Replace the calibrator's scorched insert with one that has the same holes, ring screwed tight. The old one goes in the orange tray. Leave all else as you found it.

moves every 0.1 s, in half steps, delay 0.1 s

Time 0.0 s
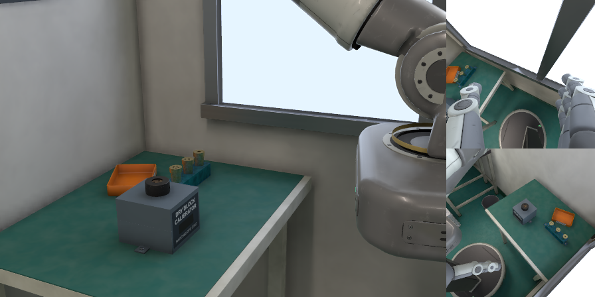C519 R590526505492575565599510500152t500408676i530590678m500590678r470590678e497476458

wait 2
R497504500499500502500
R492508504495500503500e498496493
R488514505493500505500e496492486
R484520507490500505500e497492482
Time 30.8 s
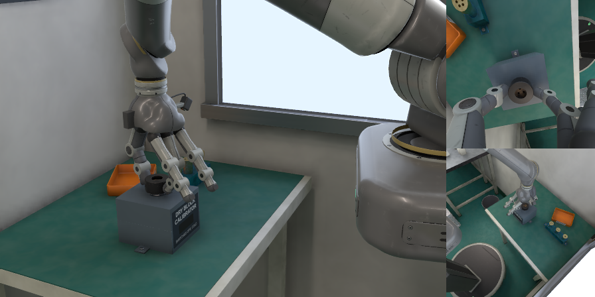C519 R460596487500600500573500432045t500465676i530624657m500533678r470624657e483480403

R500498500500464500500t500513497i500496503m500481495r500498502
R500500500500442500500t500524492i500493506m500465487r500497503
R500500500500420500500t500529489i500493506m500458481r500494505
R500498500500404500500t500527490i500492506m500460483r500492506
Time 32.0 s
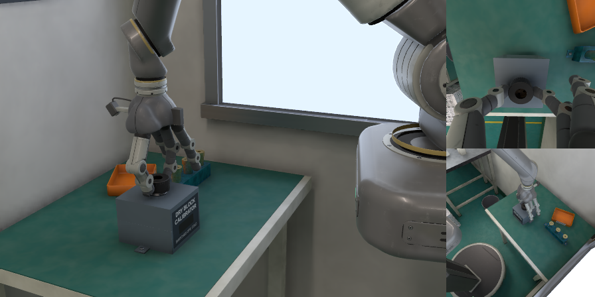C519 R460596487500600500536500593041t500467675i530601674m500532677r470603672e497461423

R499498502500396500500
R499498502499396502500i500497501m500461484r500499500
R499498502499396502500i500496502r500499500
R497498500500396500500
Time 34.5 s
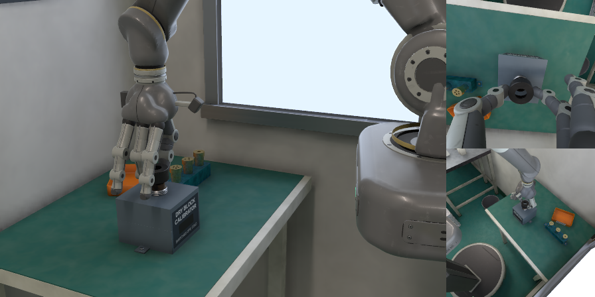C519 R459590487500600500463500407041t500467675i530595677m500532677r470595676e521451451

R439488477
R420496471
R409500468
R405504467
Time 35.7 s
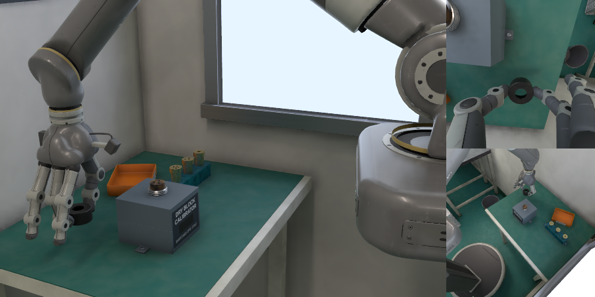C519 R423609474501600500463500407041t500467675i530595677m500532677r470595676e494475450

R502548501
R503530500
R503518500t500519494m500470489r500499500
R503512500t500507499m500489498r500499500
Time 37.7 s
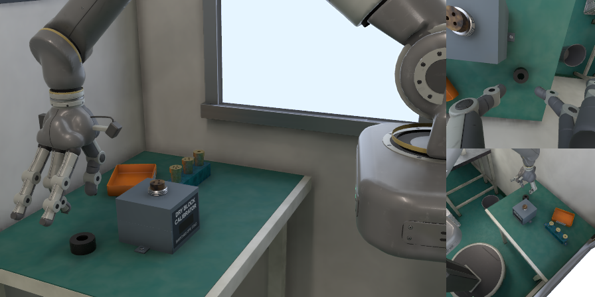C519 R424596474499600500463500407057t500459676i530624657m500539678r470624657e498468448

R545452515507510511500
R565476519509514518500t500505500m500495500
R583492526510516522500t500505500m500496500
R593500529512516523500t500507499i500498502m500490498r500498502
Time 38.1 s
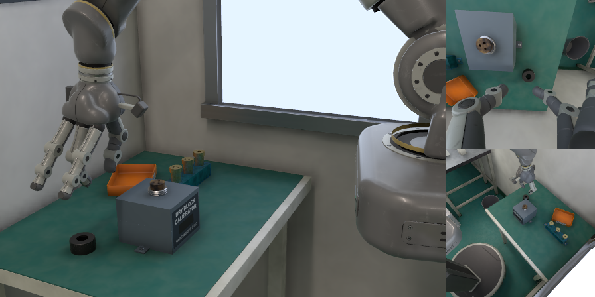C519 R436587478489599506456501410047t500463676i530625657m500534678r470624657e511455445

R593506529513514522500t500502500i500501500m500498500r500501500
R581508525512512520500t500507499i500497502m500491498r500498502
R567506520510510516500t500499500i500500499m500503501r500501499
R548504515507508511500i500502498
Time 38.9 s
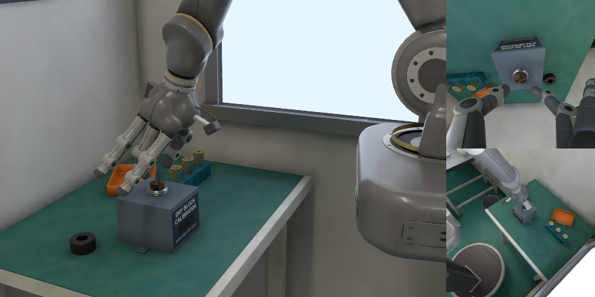C519 R461588486470593521443500418041t500467675i530624658m500531678r470622660e529443441

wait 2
R500502500
R500510500
R500518500
R500528500
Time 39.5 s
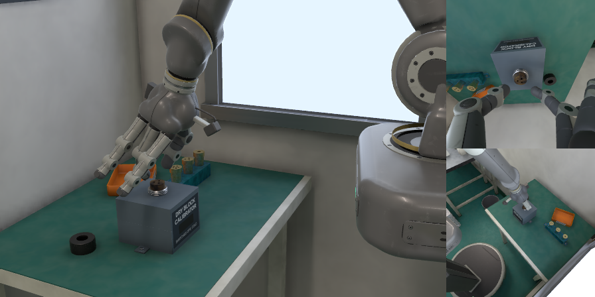C519 R461589486470593521443500418041t500466675i530625657m500531678r470622660e529443441

R500532500t500503500m500496500r500503497
R500528500t500511500m500488500
R500520500
Rt500510500m500495500
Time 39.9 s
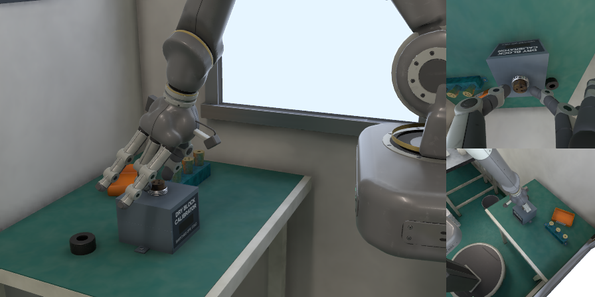C519 R460595486470593521443500418034t500470675i530625657m500527678r470621660e524446444

R500502500t500499500
Rt500509497i500498502m500483494r500502498
Rt500519492i500494505m500468485r500498502
Rt500526488i500492507m500460478r500494504
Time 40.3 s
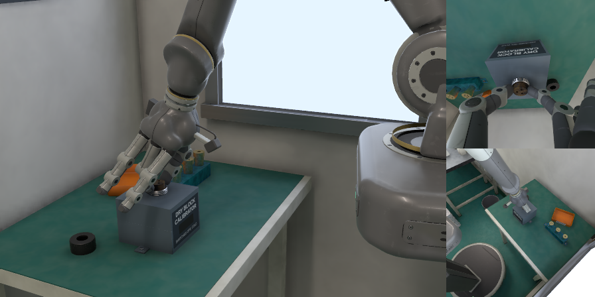C519 R461597486470593521443500418025t500474676i530624657m500522678r470621661e523447444

Ri500492506m500461480r500493506
Rt500527488i500492506m500460479r500492506
Ri500492506r500492505
Ri500492505r500493504
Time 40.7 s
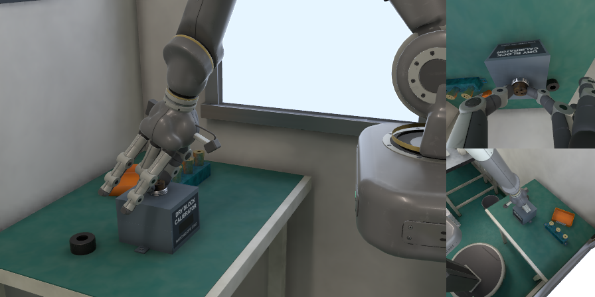C519 R460597486470593521443500418022t500475675i530614665m500521677r470613667e523447444

R500494500i500492505r500495503
R500488500r500493504
R500482500i500493504r500493504
R500474500
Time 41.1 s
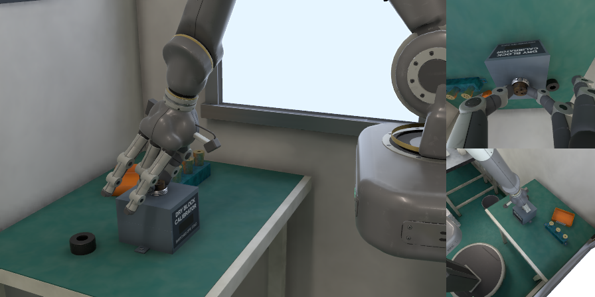C519 R460596486470593520443500418022t500475675i530606671m500521677r470605672e524447444

R501464498
R501450498i500497501r500497501
R501438498
R500434500i500497501r500497501
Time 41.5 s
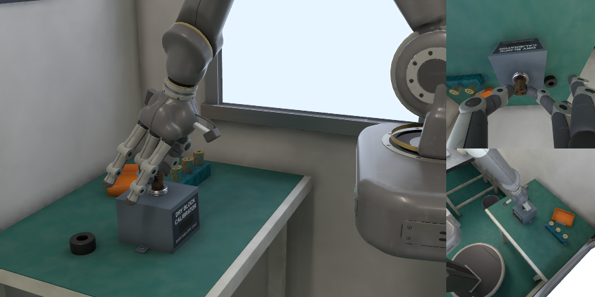C519 R460590486470593521443500418022t500475675i530599675m500521678r470599675e528444442

R499436507i500496501r500497501
R496444517
R487476544498504499500
R474498570498508499500e473518529
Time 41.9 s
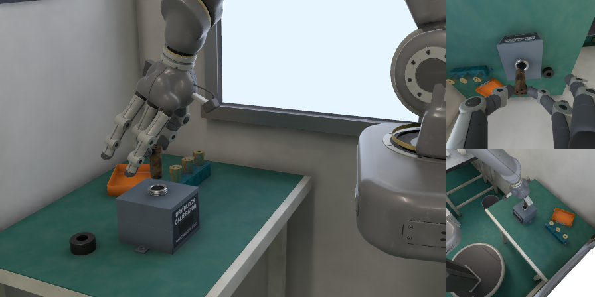C519 R460577488470593521443500418022t500475675i530595676m500521677r470595676e537439438

R467506588500510500500
R467504595502510501500
R468506599502510501500
R466506602500510500500
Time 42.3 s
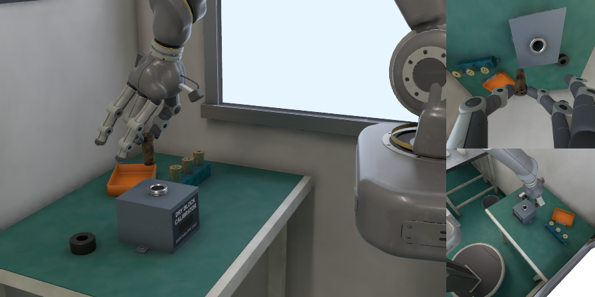C519 R453577506472593522438500422022t500475675i530594676m500521677r470595676e530445447

R464506601500510500500
R466506599502510501500
R467508598502510501500
R467512595502512501500
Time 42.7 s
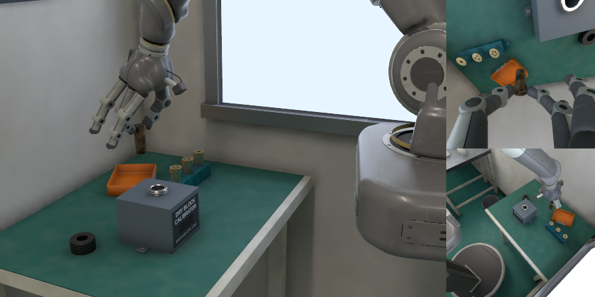C519 R445579529474594524432500427022t500475675i530594676m500521677r470595676e522455459

R471530583502508501500
R476550566502504501500
R486564541
R493566520
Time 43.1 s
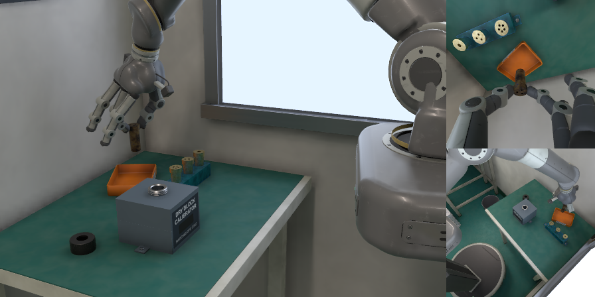C519 R439586547476594525428500431022t500475675i530594676m500521677r470595676e515469470

R496548505
R498528499
R500512497
hold
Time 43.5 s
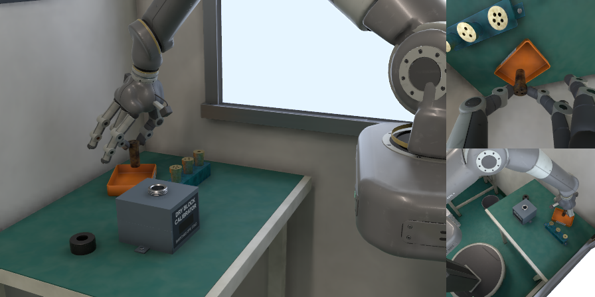C519 R438597550475593526427500431022t500475675i530594676m500521677r470595676e512476475

hold
hold
hold
R500508500
R500522500
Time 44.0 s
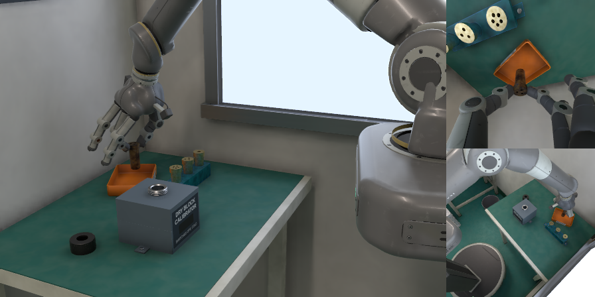C519 R438598550475593526428500431022t500475675i530594676m500521677r470595676e512476475

R501536498
R500542500
R500534500
R500522500t500520492m500468485
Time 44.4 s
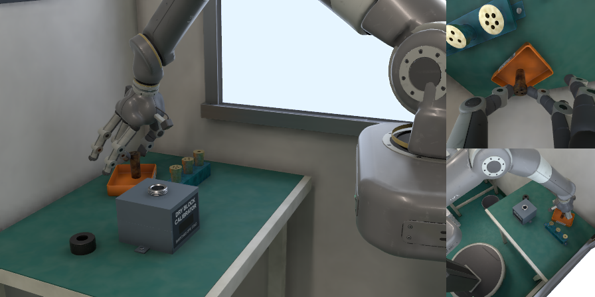C519 R438606550475593526427500431022t500475675i530594676m500521677r470595676e510480477

R501514498t500507498m500489496
R501510498t500499500m500501500
Rt500498500m500502500
Rt500497500m500502500
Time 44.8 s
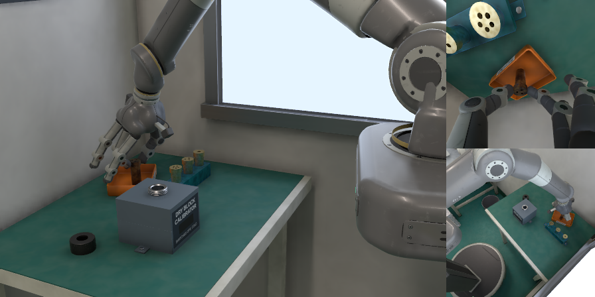C519 R438609550475593526428500431025t500474675i530594676m500522678r470595676e509482478

Rt500496500m500503500
Rt500492500i500514493m500508500r500514493
R500500500i500517491m500507500r500520489
Rt500497500i500520488r500522486
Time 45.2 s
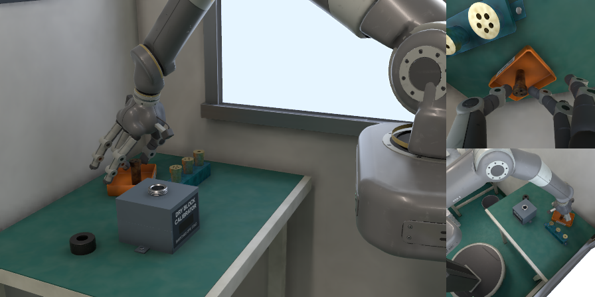C519 R438610550475593526428500431034t500470675i530598674m500527678r470598675e509483478

R500498500i500514490r500515489
R500486500i500511492r500510492
R500472500i500508494r500506495
R503452500i500506496r500504497
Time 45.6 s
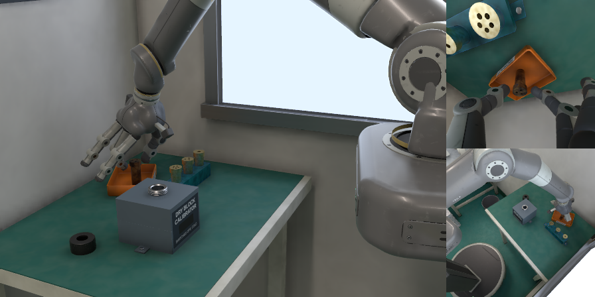C519 R438609550475593526428500431042t500466675i530619662m500531678r470620660e509482478

R510442498500502500500
R520450498500506500500r500501499
R533470499498512499500i500501499
R552488500498520499500
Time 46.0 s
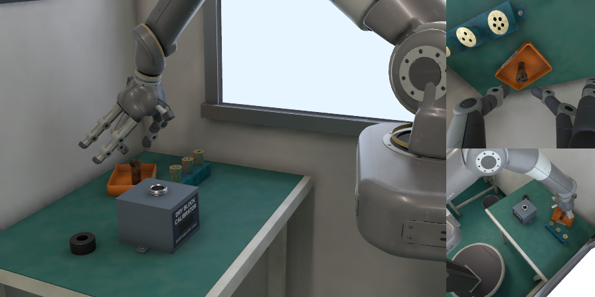C519 R440598550475593527426500433042t500466675i530623658m500531678r470625657e513475474

R574494500500528500500r500503497
R588496499500532500500
R591498498498532499500
R574502500498530499500
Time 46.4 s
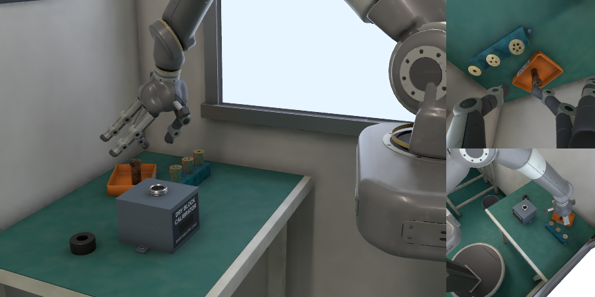C519 R455596550481593531414499448042t500466675i530623658m500531678r470622659e516467470

R554502501500524497500
R540506500500516497500
R530514499498508499500
R517520499
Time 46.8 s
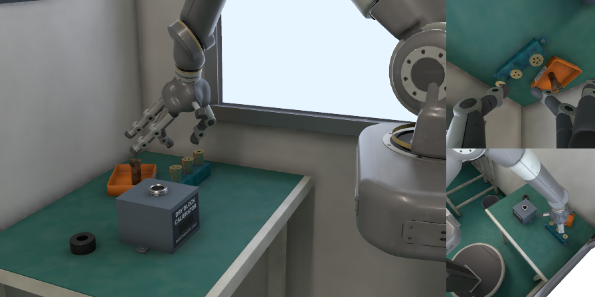C519 R469596550487593533406500465042t500466675i530623658m500531678r470622659e517464467

R506520500
R498512499
hold
hold
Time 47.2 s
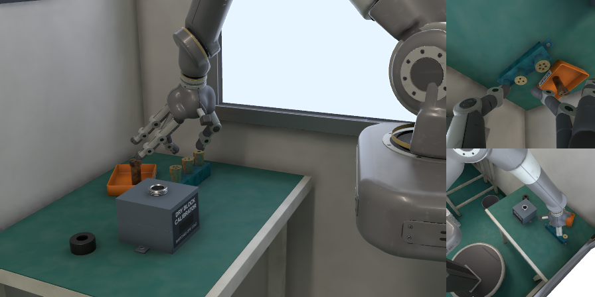C519 R471600550488594533406500466042t500466675i530623658m500531678r470622659e516465468

hold
hold
R500510500
R500520500
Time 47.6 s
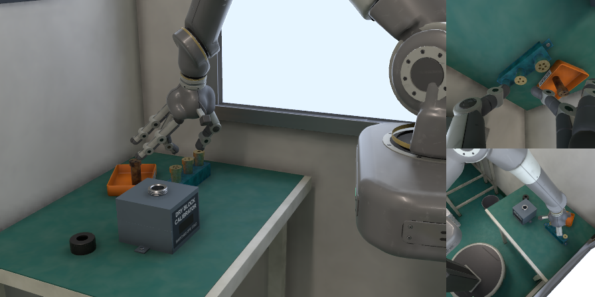C519 R471600550488594533406500466042t500466675i530623658m500531678r470622659e516465468

R500528500
R500532500t500503500i500501499m500496500r500503498
R500528500t500511500m500488500
R500520500
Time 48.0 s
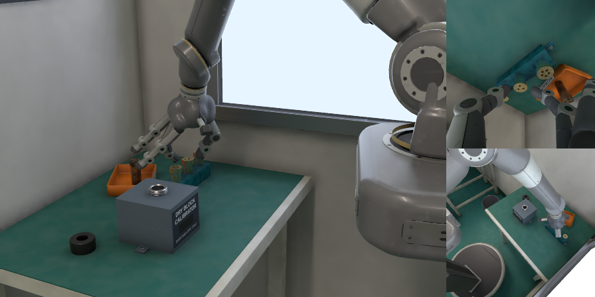C519 R471607550488594533406500466038t500468675i530623659m500529678r470623658e515468470

Rt500510500i500502498m500495500
Rt500499500
Rt500508497i500500499m500482494r500497503
Rt500518492i500497503m500467485r500493506
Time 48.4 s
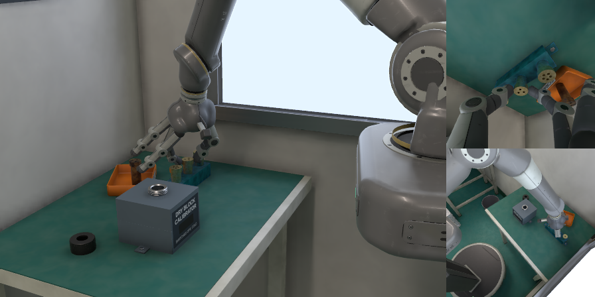C519 R471608550488594533406500466027t500474676i530622659m500524679r470624657e514470471

Rt500526488i500494505m500459478r500493506
Ri500493505r500492506
R500500500t500527488i500492506m500459478r500492506
Rt500526489i500492505r500492506
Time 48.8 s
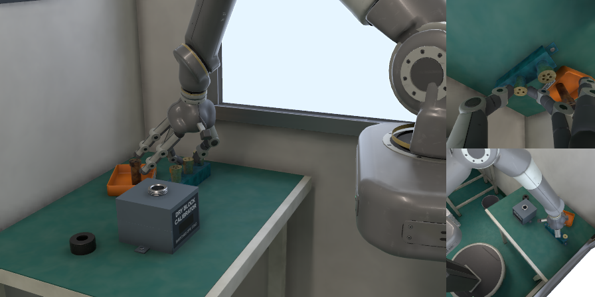C519 R471608550488594533406500466023t500475675i530614666m500521678r470616664e514470471

R500498500i500492505r500492505
R500488500i500494504r500492505
R500474500i500493504r500492505
R500458500i500495503r500492505e503478479
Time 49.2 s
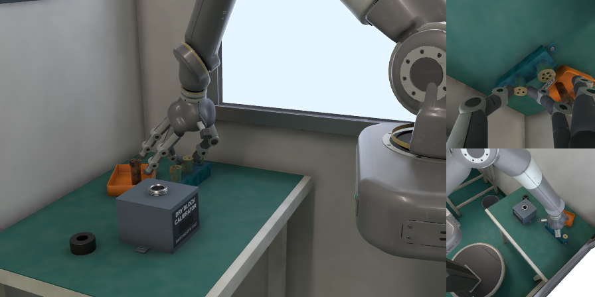C519 R471607550488594533406500466023t500475675i530606672m500521678r470606671e514469471

R500448497e505474475
R500440497i500498501r500497501e514470478
R500434500e518468476
R500424494r500499500e520462470
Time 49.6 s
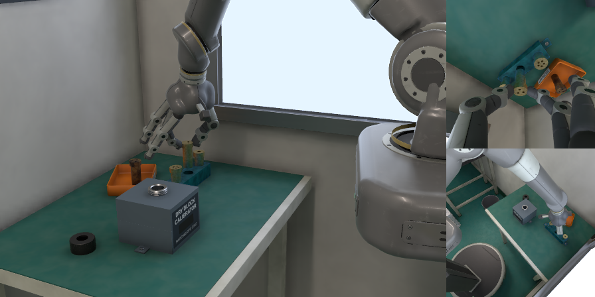C519 R471595550488594533406500466023t500475675i530601674m500521678r470599675e516464466

R497420485i500498500r500497501e521460466
R496438473501496498500e520464467
R495464462501492498500i500497501r500497501e516472472
R491480445500484500500i500496502e519472471
